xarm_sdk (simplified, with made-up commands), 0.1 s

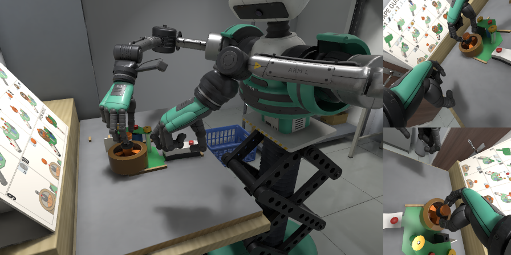R 533 7 128, 0 -1 -100, 53 85 -1, 42, tips 15 18 124, 24 75 125, 7 75 126, -10 40 66, -21 39 59. L 443 199 154, 1 0 -100, -92 39 -1, 26, tips 16 -19 107, 17 -75 107, 7 -44 74, -10 -41 66, -21 -39 59. Base. Camera 587 643 440, -33 -84 -43, -93 36 -1
right.set_servo_cartesian([532.5, 6.8, 128.5, -179.3, 0.2, 148.0])
right.set_gripper_position(372)
right.move_thumb(15.0, 18.2, 124.3)
right.move_index(23.7, 75.0, 125.1)
right.move_middle(6.6, 75.4, 125.6)
right.move_ring(-10.0, 40.1, 65.8)
right.move_little(-21.1, 39.1, 59.4)
left.set_servo_cartesian([442.8, 198.9, 153.8, -179.5, 0.4, -113.1])
left.set_gripper_position(230)
left.move_thumb(15.9, -18.6, 106.8)
left.move_index(16.6, -75.4, 107.3)
left.move_middle(6.5, -43.7, 73.8)
left.move_ring(-9.6, -40.7, 65.6)
left.move_little(-20.9, -38.5, 58.9)
base.move(0.0, 0.0, 0.0)

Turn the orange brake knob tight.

right.set_servo_cartesian([534.6, 6.4, 128.1, -179.8, -0.4, 171.0])
right.set_gripper_position(370)
right.move_thumb(15.2, 17.8, 124.3)
right.move_index(23.7, 74.7, 125.8)
right.move_middle(6.6, 74.6, 125.5)
right.move_ring(-10.0, 40.1, 65.6)
right.move_little(-20.7, 39.1, 59.5)
left.set_servo_cartesian([442.9, 198.9, 153.7, -179.5, 0.4, -113.1])
left.set_gripper_position(232)
left.move_thumb(16.5, -18.4, 105.9)
left.move_index(16.6, -75.4, 107.2)
left.move_middle(6.6, -43.8, 73.5)
left.move_little(-21.4, -38.6, 58.2)
base.move(-0.1, 0.0, 0.0)
